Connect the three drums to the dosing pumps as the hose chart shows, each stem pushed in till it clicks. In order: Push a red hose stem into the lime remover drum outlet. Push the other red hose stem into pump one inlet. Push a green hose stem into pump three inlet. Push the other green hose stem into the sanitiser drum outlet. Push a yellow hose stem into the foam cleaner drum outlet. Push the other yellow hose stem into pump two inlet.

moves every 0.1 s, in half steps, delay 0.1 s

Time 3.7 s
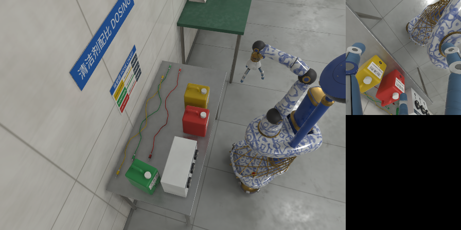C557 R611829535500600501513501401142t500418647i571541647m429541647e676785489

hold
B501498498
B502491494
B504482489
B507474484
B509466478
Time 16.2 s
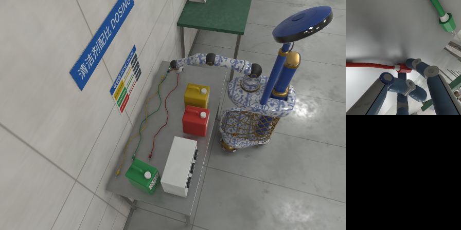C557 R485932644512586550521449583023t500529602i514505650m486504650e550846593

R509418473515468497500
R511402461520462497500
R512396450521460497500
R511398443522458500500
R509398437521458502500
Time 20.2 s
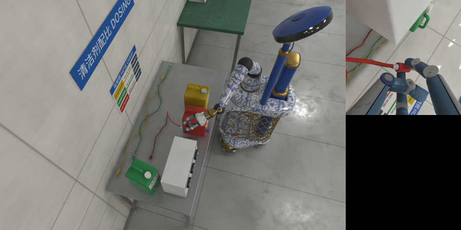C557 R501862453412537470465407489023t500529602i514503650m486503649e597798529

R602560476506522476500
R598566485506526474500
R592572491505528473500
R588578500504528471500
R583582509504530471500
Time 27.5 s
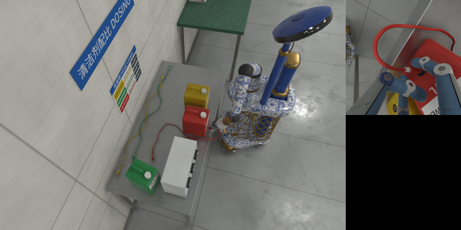C557 R551923483452586514417450524034t500529602i520511647m480511647e597804521

Ri486492496m514492496
Ri486492495m514492495
Ri485493494m515493494
Ri483494492m515493493
hold
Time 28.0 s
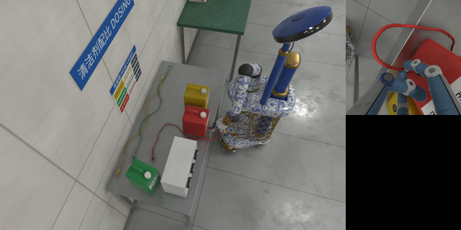C557 R551923483452586514417450524017t500529602i510503646m491503646e597804521

Ri483496491m514496492
Rt500499499
hold
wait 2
R494498504
R484496505
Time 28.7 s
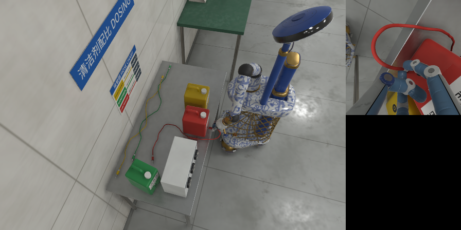C557 R551923483452586514417450524016t500528601i510502646m491503646e597804521

R477496506
R473496509
R478498509t500501501
Rt500501500i485505495m514505496
Rt500500499i486507496
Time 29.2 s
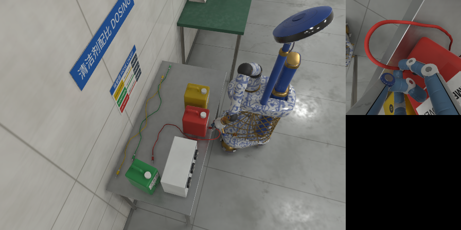C557 R548922483452587513416450523018t500528602i509493643m490494643e595803522

Rt500500499m513508497
R488502505
R496500503t500500501i487508496e492502503
R499498502e494502504
R478498509e488502505
R454498515e482504509
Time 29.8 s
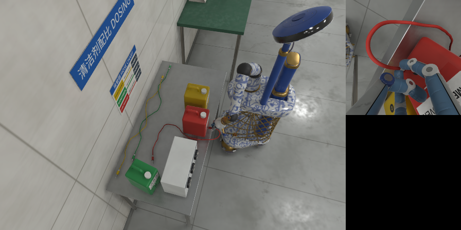C557 R548922483452587513417450524017t500528601i510495644m490496644e594803523

R454500515e483504507
R468500511e491504504
hold
hold
hold
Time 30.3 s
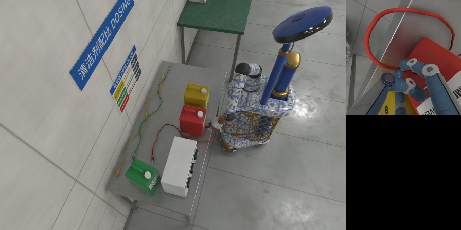C557 R543922485452587513417450524017t500528602i509496644m490496644e592804524

R502500501
R504502502
R478502509
R452500516
R452500516
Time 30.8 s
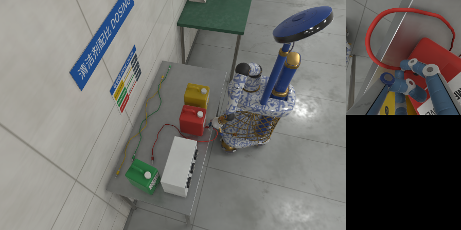C557 R542922485452587513416450523018t500528602i509495643m490495643e592804524

R470502511
hold
hold
hold
R496502503
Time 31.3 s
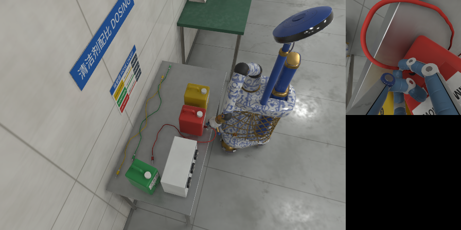C557 R539922486452587513416450523019t500528602i509493642m490493643e590805525

R509504500
R517504497
R520504497
Rt500500501i486501494
Ri486496492m513497493
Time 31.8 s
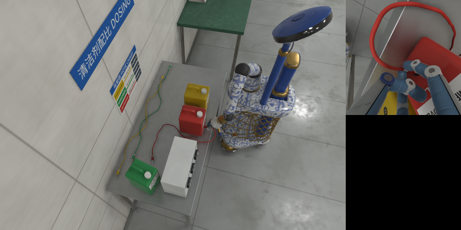C557 R542923485452586514417450524017t500528602i510504646m490504646e592805524

Rm513495493
R504500500
Rt500500499i504503499m494504500
Rt500500498i509505499m491505499
Ri509505499m491505499
Ri509505498m491505498
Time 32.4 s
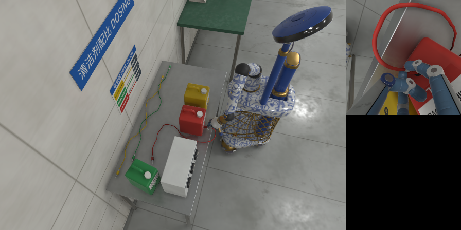C557 R542923485452587514417450524021t500528602i512506645m487506646e592805523

Rt500500501i512508501m488508501
Ri511507502
Rt500500502i507505503
Rt500500501
hold
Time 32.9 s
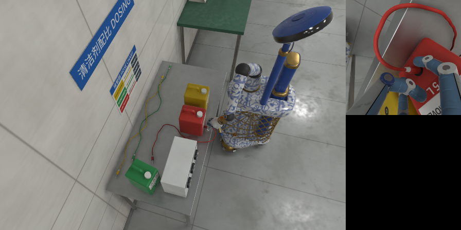C557 R542923485452587514417450524044t500528602i527515646m473515646e592805523

hold
R516478499500500496500
R532454498497498492500
R544424507497494485500
R546404515496486478500
R537388528496478473500
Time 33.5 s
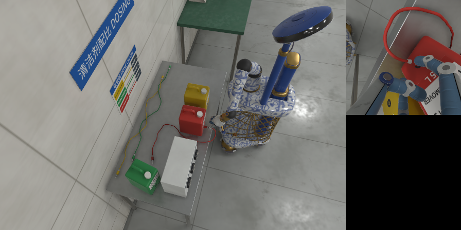C557 R548914485456589511414455523045t500528602i528516647m472516646e595798530

R523380539496470469500
R503380547498466465500
R485382551500462464500
R469390556502458465500
R456398561503456468500
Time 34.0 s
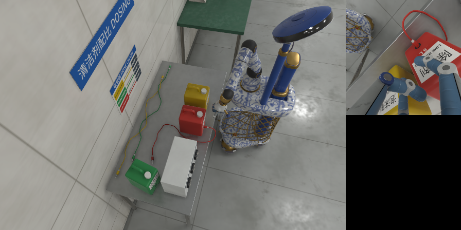C557 R553884495479598500402479498045t500528602i528516647m472516646e604784556

R442406569504456475500
R433416578505458482500
R430430585504460493500
R426444592499460502500
R425456599494462512500
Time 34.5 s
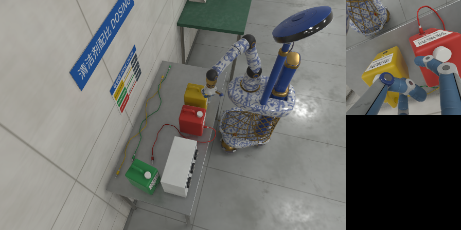C557 R539861514497600498408497460045t500528602i528516647m472516646e603783565

R425466603488466519500
R427476604483468525500
R427484609478470529500
R429490608474472534500
R434496603469474534500
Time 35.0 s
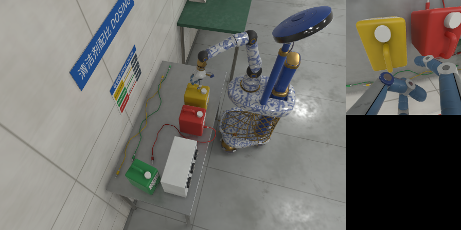C557 R518853540482597483427475436045t500528603i528516647m472516646e607781573

R441502594468478531500
R448506584470482528500
R462504561476488521500
R475504541484492514500
R487502520492496507500
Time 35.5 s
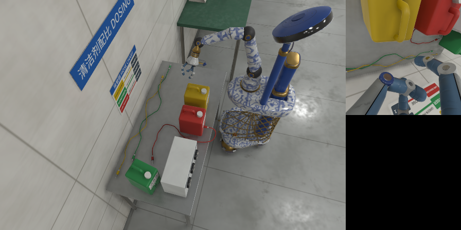C557 R504852562465582455449443436045t500528602i528516647m472516646e605783584

hold
R501500498499500502500
hold
hold
hold
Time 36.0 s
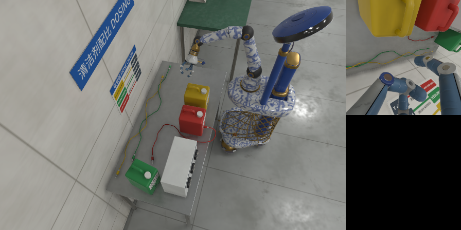C557 R502853565463579451453439437045t500528602i528516647m472516646e604783586

B500502500
B499506500
B499511500
B499516500
R500500500 B498521500
B497525500
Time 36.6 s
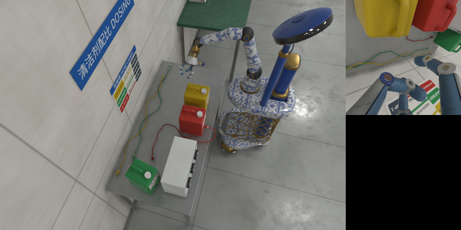C557 R501853561463579451453438437045t500528602i528516647m472516646e603783582

B497530500
B497534500
B496537500
B496540500
B496544500
